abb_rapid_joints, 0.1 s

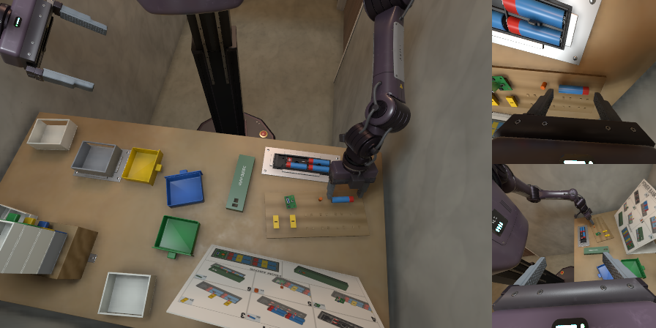R joints -38 73 60 141 -69 45 -109, 299 -172 449, 1 81 -59, 97 -14 -19, 110. L joints 2 51 -20 87 -46 -34 -108, 476 379 48, 35 0 -94, 2 100 0, 78. Torso joints 875. Base. Camera 692 113 806, -40 -3 -92, 4 100 -5
T_ROB_R: MoveAbsJ [-38.3,73.2,59.6,140.8,-69.1,45.2,-108.7], vmax, fine, tool0;
T_ROB_R: g_MoveTo 110.0;
T_ROB_L: MoveAbsJ [2.3,51.2,-19.9,87.2,-45.6,-34.3,-107.7], vmax, fine, tool0;
T_ROB_L: g_MoveTo 78.2;
Set_torso [874.7];
Set_base [0.0,0.0,0.0];

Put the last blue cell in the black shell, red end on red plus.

T_ROB_R: MoveAbsJ [-38.4,73.0,59.5,140.9,-69.2,45.1,-108.9], vmax, fine, tool0;
T_ROB_L: MoveAbsJ [2.3,49.2,-20.3,84.6,-42.7,-34.1,-111.3], vmax, fine, tool0;
T_ROB_L: g_MoveTo 60.2;
Set_torso [875.9];
Set_base [0.0,0.1,0.0];
